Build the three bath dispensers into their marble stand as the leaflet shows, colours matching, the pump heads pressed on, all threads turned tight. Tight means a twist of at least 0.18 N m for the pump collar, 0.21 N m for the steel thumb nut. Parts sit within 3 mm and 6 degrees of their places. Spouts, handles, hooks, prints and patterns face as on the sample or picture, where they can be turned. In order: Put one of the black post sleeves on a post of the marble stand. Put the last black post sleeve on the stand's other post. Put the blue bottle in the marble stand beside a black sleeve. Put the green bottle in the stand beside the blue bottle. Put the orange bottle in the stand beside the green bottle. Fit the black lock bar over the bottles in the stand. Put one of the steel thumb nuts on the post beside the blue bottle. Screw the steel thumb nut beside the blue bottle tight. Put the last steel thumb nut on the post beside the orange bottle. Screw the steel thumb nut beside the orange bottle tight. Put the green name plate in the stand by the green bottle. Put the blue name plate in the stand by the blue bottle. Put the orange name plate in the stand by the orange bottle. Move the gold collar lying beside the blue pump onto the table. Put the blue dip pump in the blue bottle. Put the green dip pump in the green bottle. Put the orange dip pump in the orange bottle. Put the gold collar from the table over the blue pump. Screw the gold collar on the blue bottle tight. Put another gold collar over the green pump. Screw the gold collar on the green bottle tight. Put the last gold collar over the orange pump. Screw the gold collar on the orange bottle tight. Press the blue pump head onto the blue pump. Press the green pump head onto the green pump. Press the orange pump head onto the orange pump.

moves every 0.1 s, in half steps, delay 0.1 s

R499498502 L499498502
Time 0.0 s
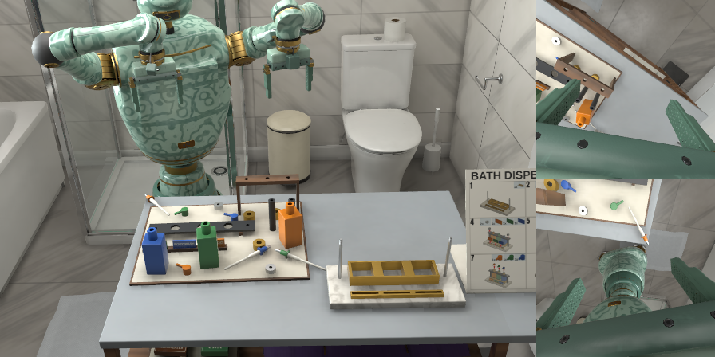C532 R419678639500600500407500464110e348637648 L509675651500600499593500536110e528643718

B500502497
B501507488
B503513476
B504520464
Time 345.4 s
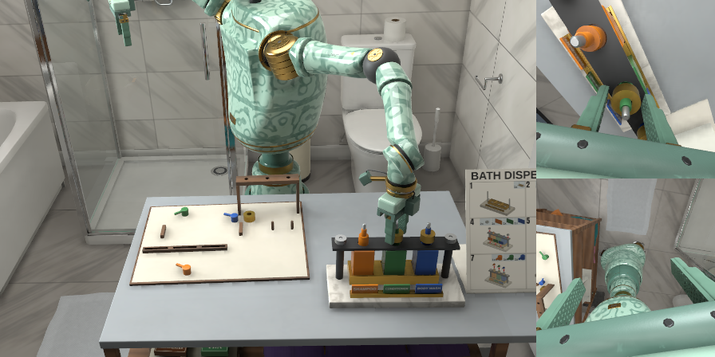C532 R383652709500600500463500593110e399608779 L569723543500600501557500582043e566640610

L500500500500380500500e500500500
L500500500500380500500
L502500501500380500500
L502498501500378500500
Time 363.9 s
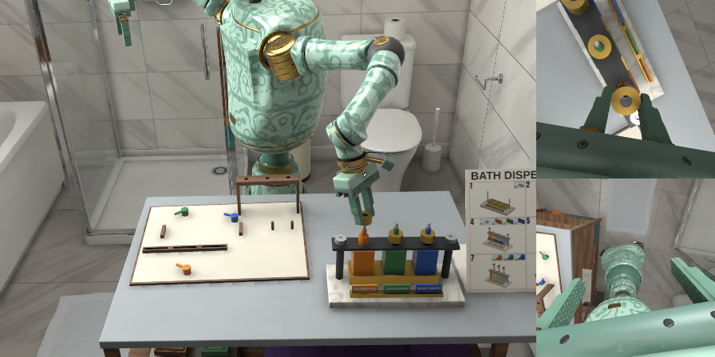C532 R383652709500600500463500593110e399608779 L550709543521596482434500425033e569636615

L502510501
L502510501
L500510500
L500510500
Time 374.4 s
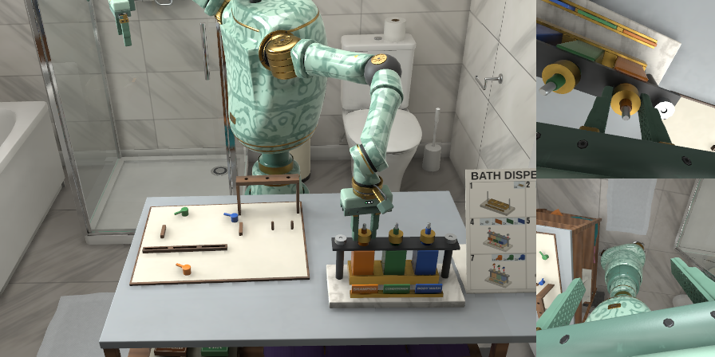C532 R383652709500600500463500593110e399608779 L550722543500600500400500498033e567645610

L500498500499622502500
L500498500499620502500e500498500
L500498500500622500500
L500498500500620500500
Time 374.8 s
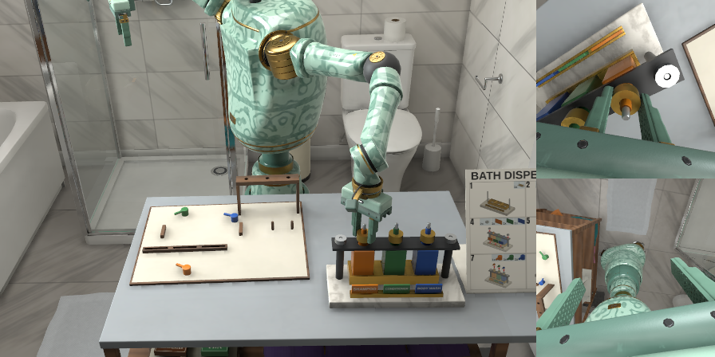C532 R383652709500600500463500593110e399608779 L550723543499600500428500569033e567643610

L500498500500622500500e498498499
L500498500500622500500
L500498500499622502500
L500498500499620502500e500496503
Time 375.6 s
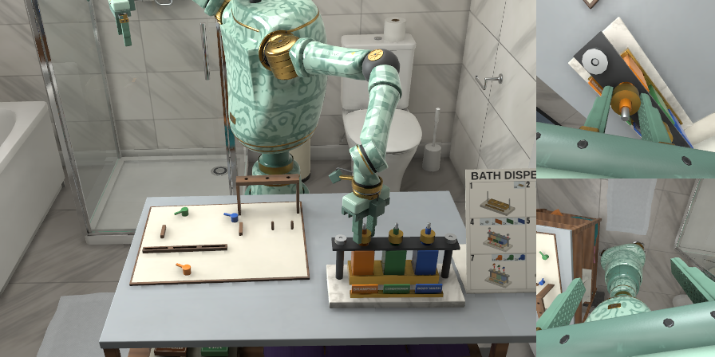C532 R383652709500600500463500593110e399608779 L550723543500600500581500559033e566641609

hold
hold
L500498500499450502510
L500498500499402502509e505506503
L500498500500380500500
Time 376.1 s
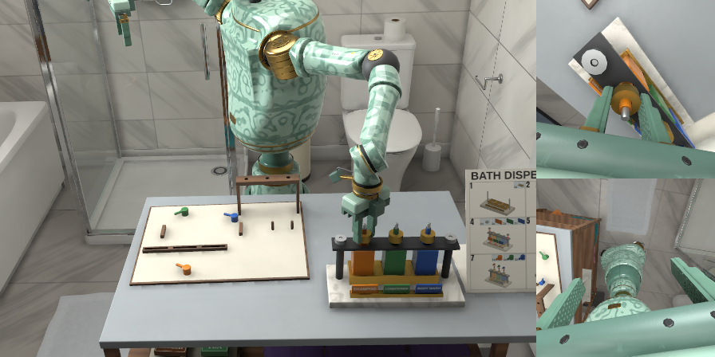C532 R383652709500600500463500593110e399608779 L550723543500600500574501568038e566641609

L500500503500378500500e503506502
L502500501500380500500
L500498500500380500500e503508502
L500498500499378502500
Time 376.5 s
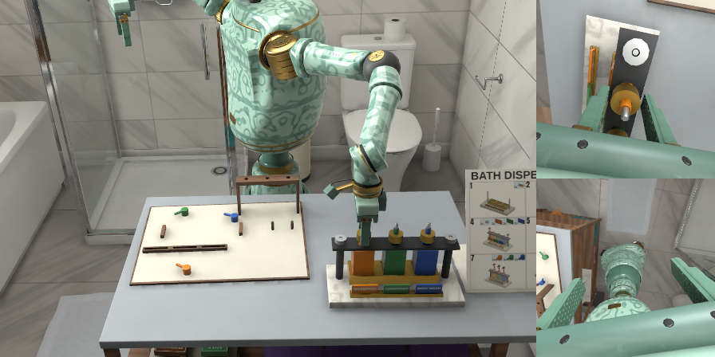C532 R383652709500600500463500593110e399608779 L550723543500600500495500600042e566642609

L500500500499378502500
L500500503502378501500e504508505
L499500502502378501500
L500500500500378500500
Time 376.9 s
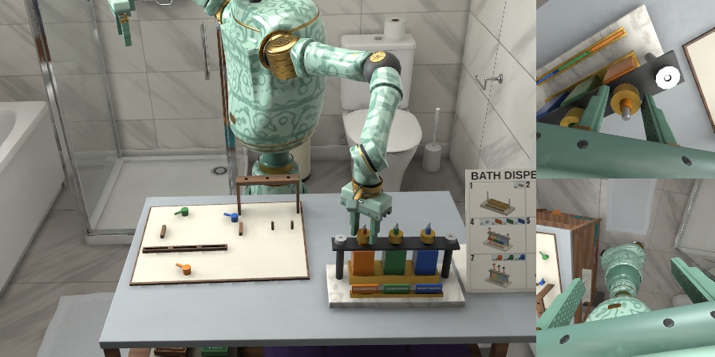C532 R383652709500600500463500593110e399608779 L550723543499600500419500559042e567644610

L502498501500378500500e503508502
L502498501500380500500
L500500500500378500500
L500500500500378500500e503510502
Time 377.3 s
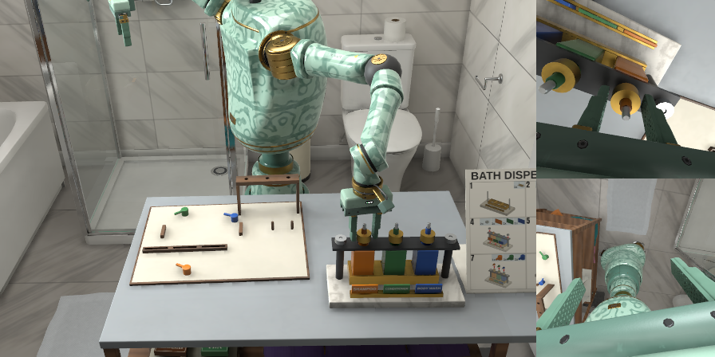C532 R383652709500600500463500593110e399608779 L550723543499600499403499474042e567645610

L500500500502378501500
L502500501502380501500e503514502
L500500503500378500500
L499498502500380500500
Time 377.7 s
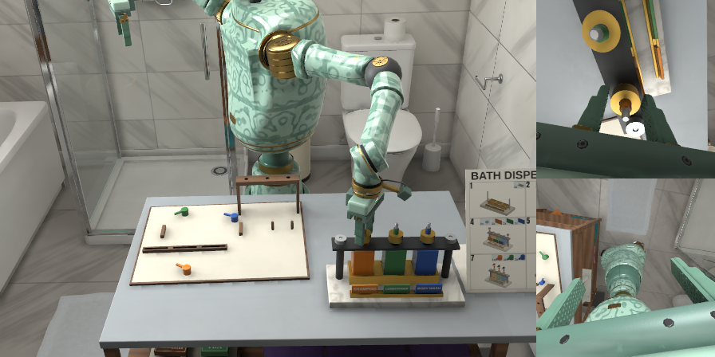C532 R383652709500600500463500593110e399608779 L550723543499600500460500408042e568647611

L500498500500380500500e504514505
L500500500502380501500
L500500500502378501500
L500500500500378500500e502512501
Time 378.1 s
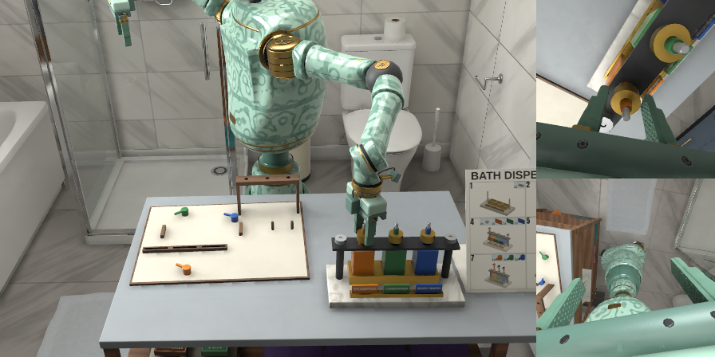C532 R383652709500600500463500593110e399608779 L550723543499600500545500411042e569650611

L499498502500396500486
L500500503500476500500
L500500500500566500500e498496499
L500500500500614500500
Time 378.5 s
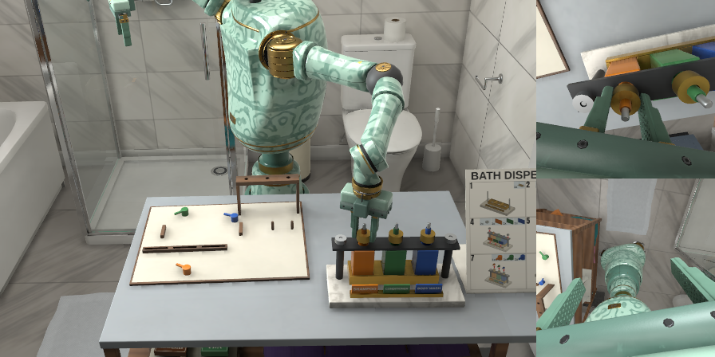C532 R383652709500600500463500593110e399608779 L550723543500600499588500453033e569651612

L500500500500622500500
L500500500498624499493e498486499
L500500500498622499500
L500500500498620499500e498490499
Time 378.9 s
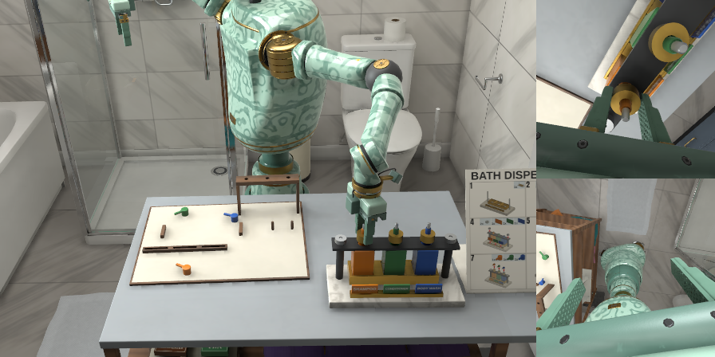C532 R383652709500600500463500593110e399608779 L550723543499600500522500402033e568649611

L500500500498622499500
L500500500498620499500e500496500
L500500500500622500500
L500500500500622500500
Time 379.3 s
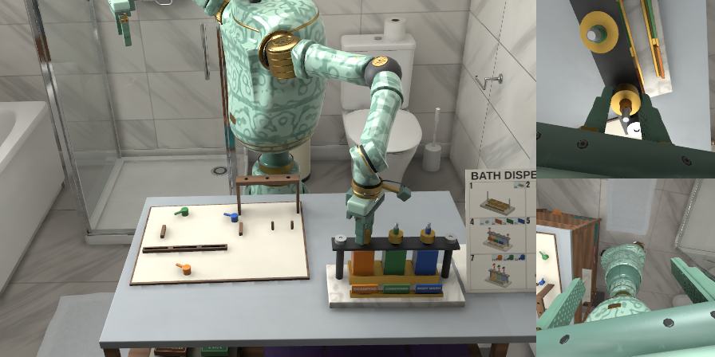C532 R383652709500600500463500593110e399608779 L550723543500600500438500421033e568647610

L500500500500620500500e497492498
L500500500499622502500
L500500500499622502500
L500500500498622499500e500494503
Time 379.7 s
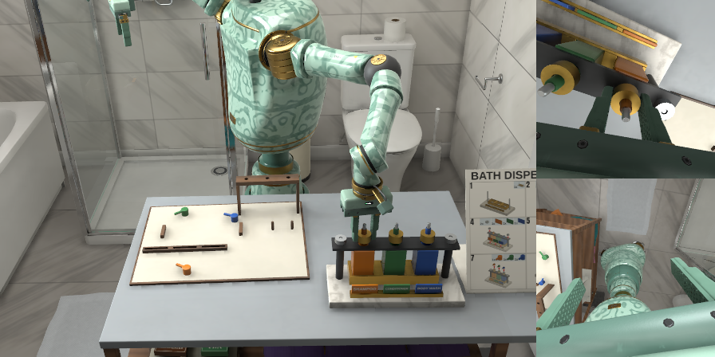C532 R383652709500600500463500593110e399608779 L550723543500600500400500498033e567645610

L500500500498622499500
L500500500500622500500
L500500500500620500500e498498499
L500498500498622499500
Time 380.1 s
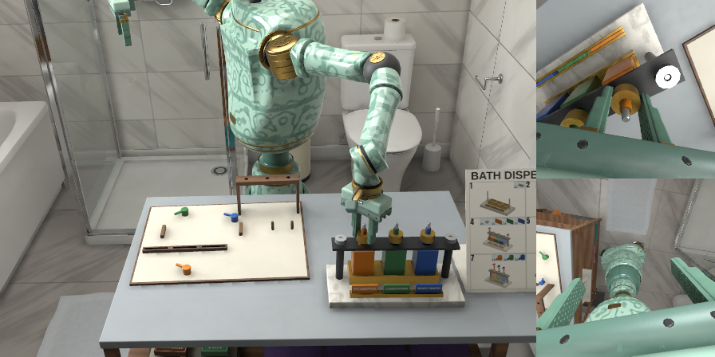C532 R383652709500600500463500593110e399608779 L550723543500600500436500577033e566643609

L500498500498622499500
L500498500498622499500e500496500
L500498500498620499500
L500498500499622502500
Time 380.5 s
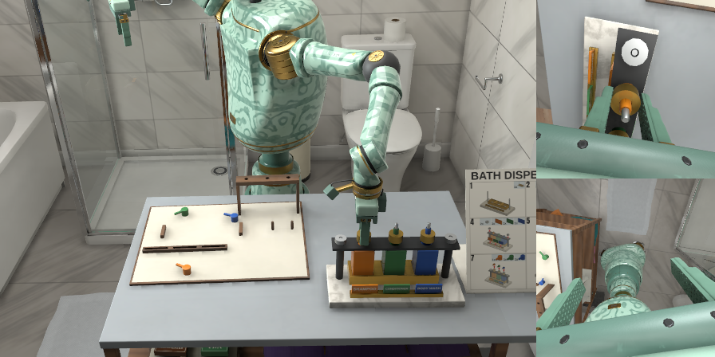C532 R383652709500600500463500593110e399608779 L550723543500600500519500598033e566642609

L500498500500614500500e499496502
L500498500500572500500
L500498500500526500500
hold
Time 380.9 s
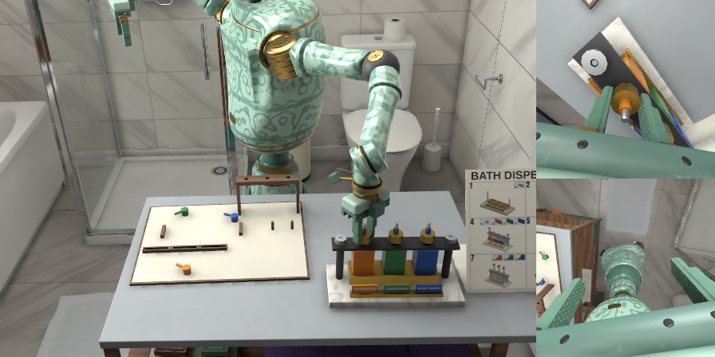C532 R383652709500600500463500593110e399608779 L550723543500600500579500561033e566642609

hold
L500498500500456500510
L500498500500412500509
L500498500500396500500e503508502
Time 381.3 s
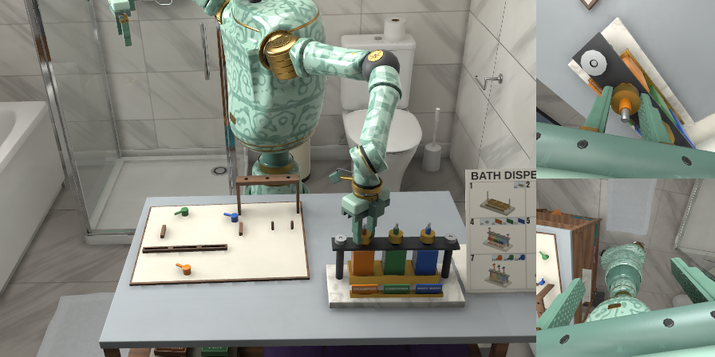C532 R383652709500600500463500593110e399608779 L550723543500600500575500567033e566642609

L500500500500394500500
L502500501500394500500
L502500501500394500500
L500498500500394500500e503508502
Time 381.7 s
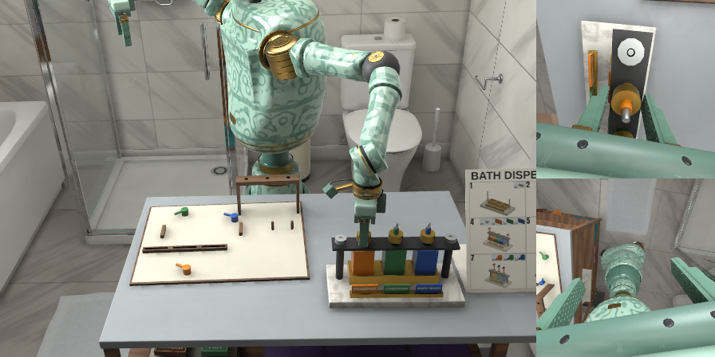C532 R383652709500600500463500593110e399608779 L550723543500600500507500600042e566642609

L500498500500394500500
L502500501499394502500
L500500503500410500486
L499500502500484500500e502504501
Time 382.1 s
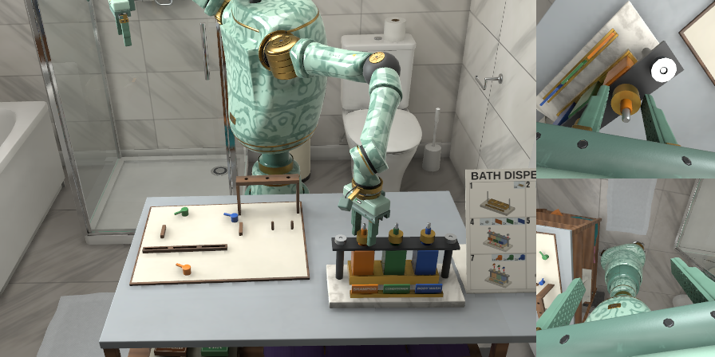C532 R383652709500600500463500593110e399608779 L550723543499600500443500582042e566643610

L500500500498568499500
L500500500498610499500
L500500500498616499493e498494499
L500500500498614499504
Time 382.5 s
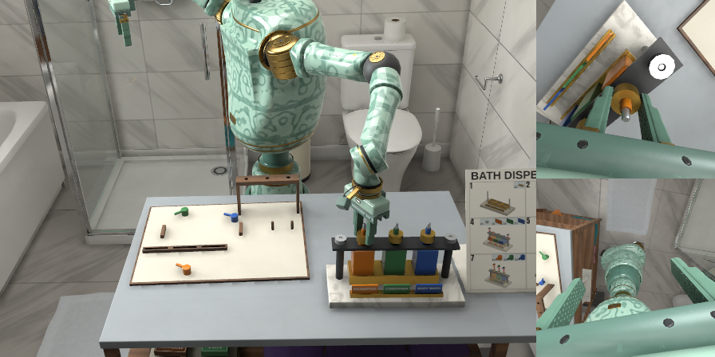C532 R383652709500600500463500593110e399608779 L550723543499600500458500591033e566643609

L500500500498616499500e500500500
L500498500498618499500
L497498500500614500500
L499498502498592499500e502498501
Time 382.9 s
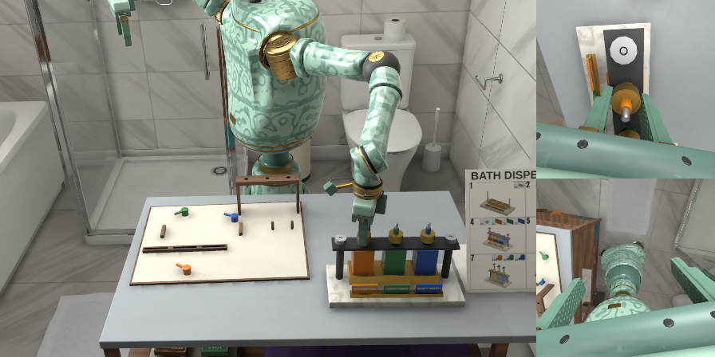C532 R383652709500600500463500593110e399608779 L550723543500600500540500592034e566642609

L499498502498568499500
L500500500500540500500
L500500500500524500500
L500500500
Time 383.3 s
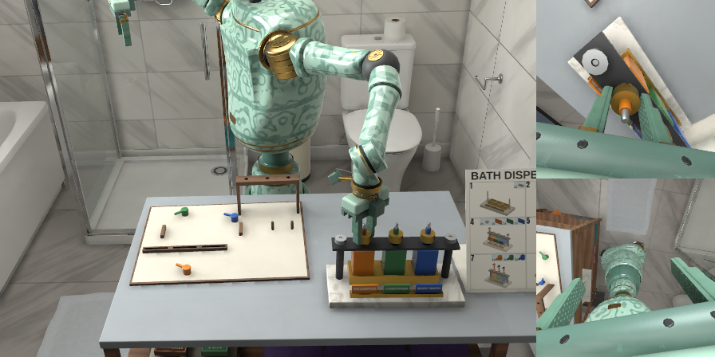C532 R383652709500600500463500593110e399608779 L550723543500600500579500561034e566642609

hold
hold
L500500500500502500510
hold
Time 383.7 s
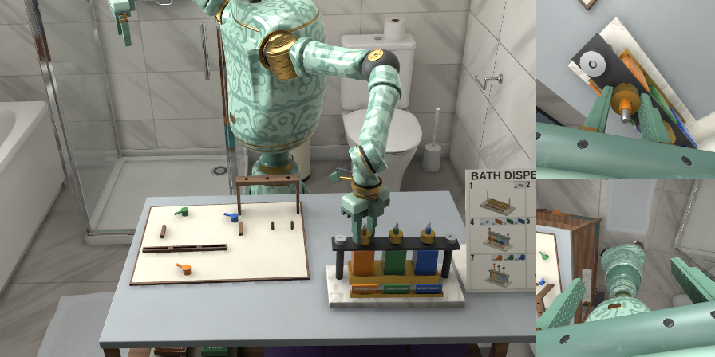C532 R383652709500600500463500593110e399608779 L550723543500600499581500558033e566641609

hold
hold
L502490501
L502476501500498500500
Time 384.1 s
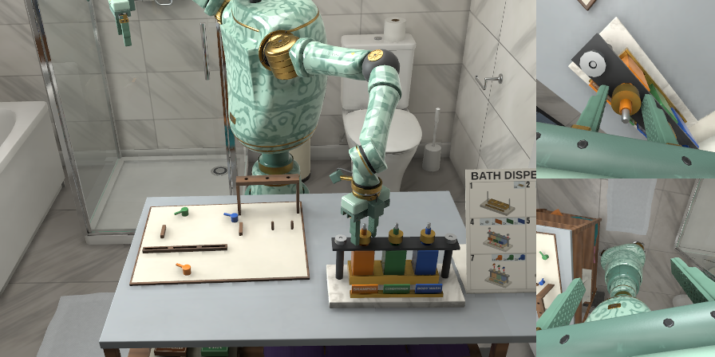C532 R383652709500600500463500593110e399608779 L550723543500600499582500557043e566641609

L500458500
L500442500
L493442507
L479458519502502501500e508482516
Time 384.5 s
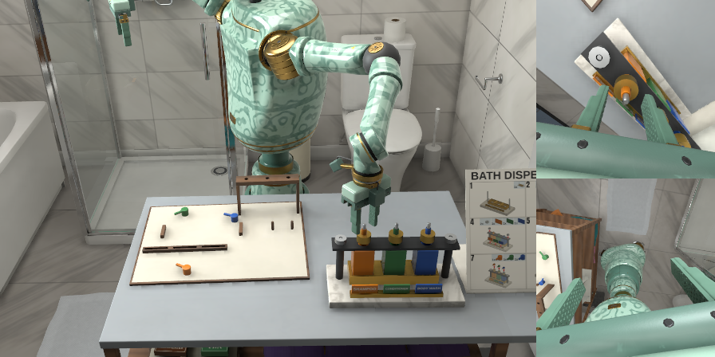C532 R383652709500600500463500593110e399608779 L550714543500600499581500558043e566637610

L458484534503502502495e510492514
L435508550507504505500e509500511
L422524562508504506500
L416532566508504506500
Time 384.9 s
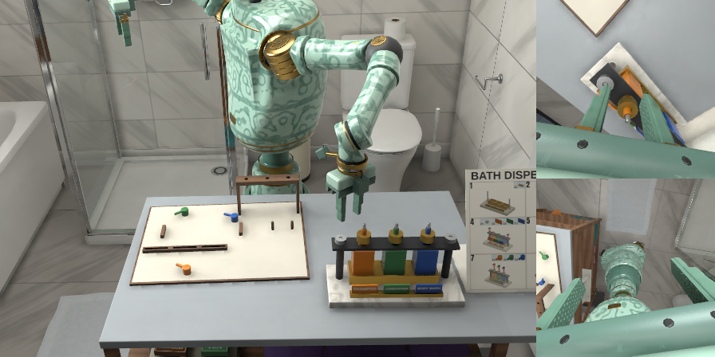C532 R383652709500600500463500593110e399608779 L539712551498600502583500556038e568635613

L414536569508506506500
L411538569508506506500e499518492
L411538569508506506500e495522487
L414536569508506506500e488524479
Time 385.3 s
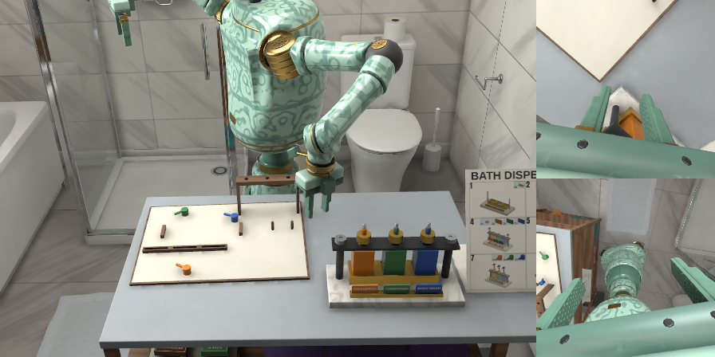C532 R383652709500600500463500593110e399608779 L521719566495600508585500553038e568637613

L414536569508506506500
L414536569508506506500
L414536569508504506500
L414534569508504506500e462528461
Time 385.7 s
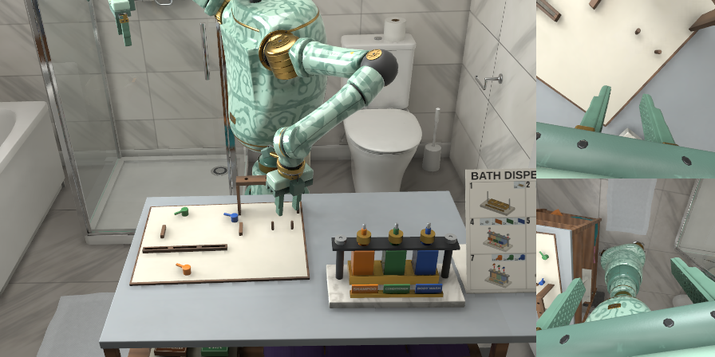C532 R383652709500600500463500593110e399608779 L503727581492599513587500549038e564641608

L412534568508506506500e459532458
L412534568508506506500e451530455
L415536567509506504500e440532453
L418536567508506503500
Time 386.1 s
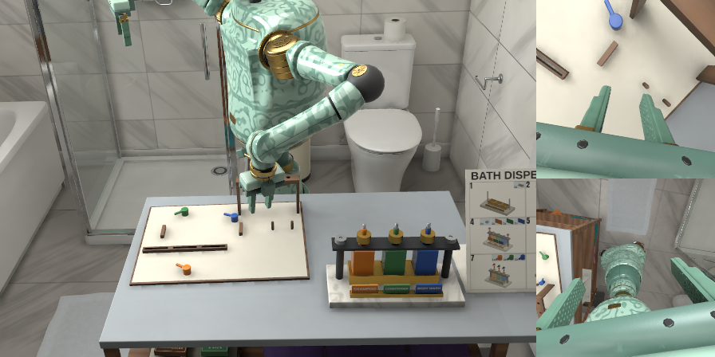C532 R383652709500600500463500593110e399608779 L484735595490598520589500546038e555647599

L428534557507504505500
L445532547505502503500
L464530533503502502500
L479524519
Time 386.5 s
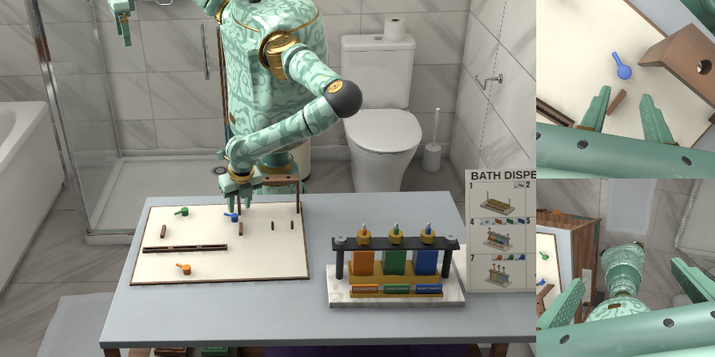C532 R383652709500600500463500593110e399608779 L471742607489596524590500543038e541653590

L489516509
hold
hold
hold
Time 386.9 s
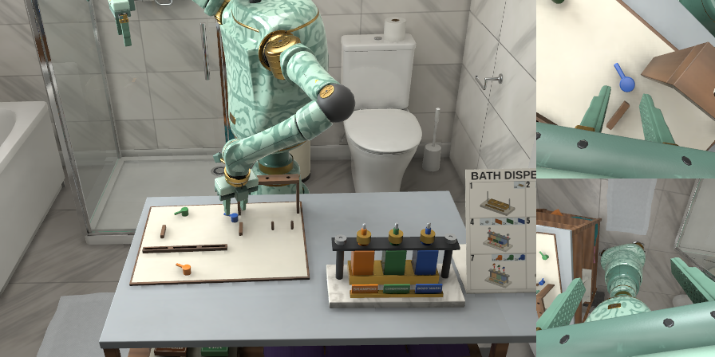C532 R383652709500600500463500593110e399608779 L468745608488596525590500543038e536655588

hold
L500510503502500501500
L500524507
L499536512
L497540510
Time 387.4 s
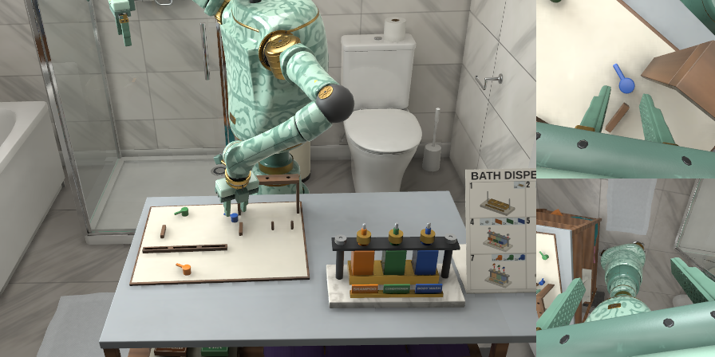C532 R383652709500600500463500593110e399608779 L468748609488596525590500543038e535655588

L497532508
L498520506
L500510503
hold
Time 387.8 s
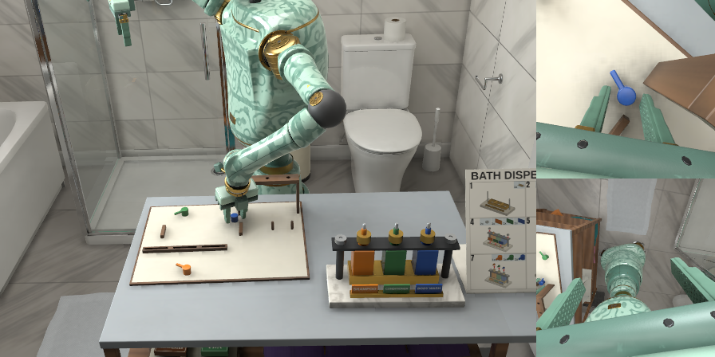C532 R383652709500600500463500593110e399608779 L467754611488596525590500543038e531658586

hold
L500498500500500500475
hold
hold
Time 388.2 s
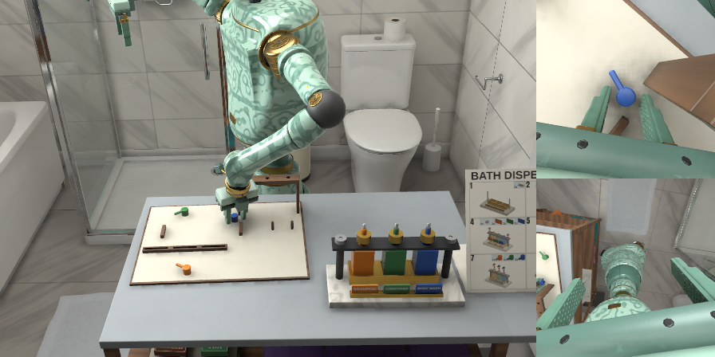C532 R383652709500600500463500593110e399608779 L468755611488596525590500543024e531658586

hold
L500496500
L502484497
L505472493500500500490
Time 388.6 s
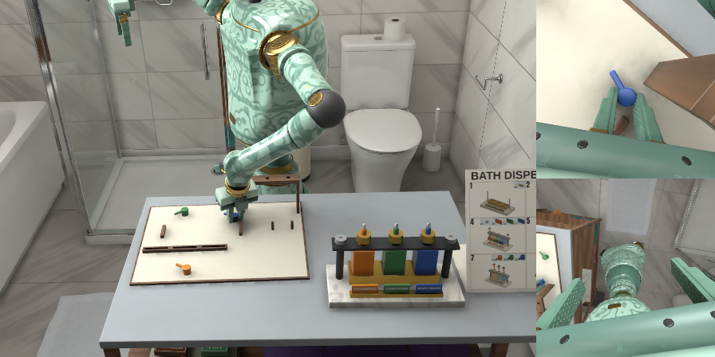C532 R383652709500600500463500593110e399608779 L468754611488596525590500543021e531658586

L505470493
L503476495
L501486498
hold
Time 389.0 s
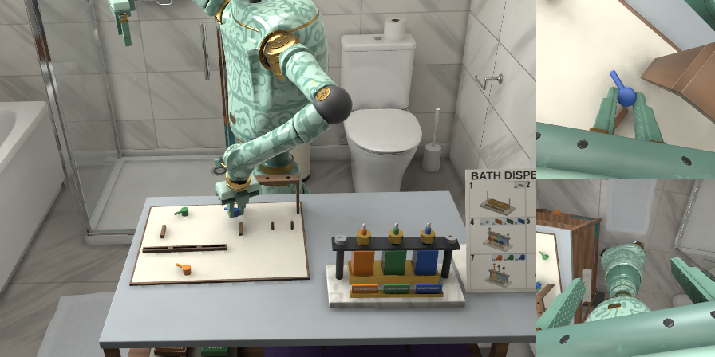C532 R383652709500600500463500593110e399608779 L468749610488596525590500543021e535656588

hold
hold
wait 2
L509486494500496500500
L520474489500490500500
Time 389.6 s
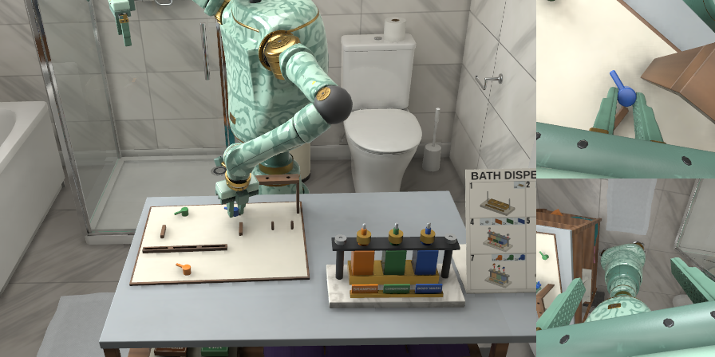C532 R383652709500600500463500593110e399608779 L468749610488596525590500543021e535655588

L538466481500482500500
L557464472500472500500
L569464461500466500500e587470550
L576466458500462500500e588474560
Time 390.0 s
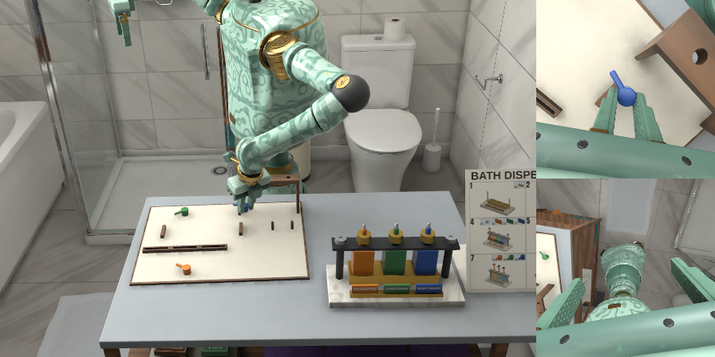C532 R383652709500600500463500593110e399608779 L478741604484596523582500557021e546651592

L580468456500462500500e580476564
L580468456500462500500
L580468456500460500500
L583468456500460500500
